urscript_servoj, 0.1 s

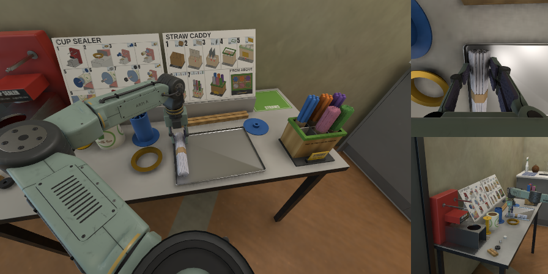R joints -52 103 94 101 -102 -83 132, 739 11 36, 0 0 -100, 1 -100 0, 40. Torso joints 569. Base. Camera 236 -14 550, 69 -12 -72, -17 -98 0
servoj([-0.9003, 1.7970, 1.6461, 1.7552, -1.7777, -1.4558, 2.2984])
rq_move(169)
set_torso([0.569])
set_base([0.000, 0.000, 0.0000])

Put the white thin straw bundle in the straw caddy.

servoj([-0.9196, 1.8438, 1.5845, 1.7919, -1.8166, -1.4568, 2.2881])
rq_move(173)
set_base([0.000, 0.000, 0.0001])
